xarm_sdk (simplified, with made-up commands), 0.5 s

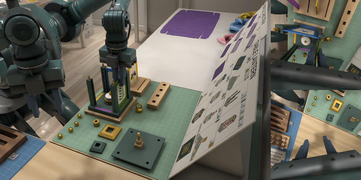R 376 -276 201, 0 0 -100, 82 58 0, 45. L 423 2 128, 0 -1 -100, 100 -1 0, 11. Base. Camera 761 -589 563, -35 74 -57, 91 41 -3
right.set_servo_cartesian([375.7, -275.8, 201.4, 179.9, 0.2, 125.4])
right.set_gripper_position(350)
left.set_servo_cartesian([422.7, 2.1, 127.5, -180.0, 0.3, 89.4])
left.set_gripper_position(86)
base.move(0.0, 0.0, 0.0)

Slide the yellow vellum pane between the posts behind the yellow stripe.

left.set_servo_cartesian([423.8, 4.0, 157.9, -180.0, 0.3, 89.4])
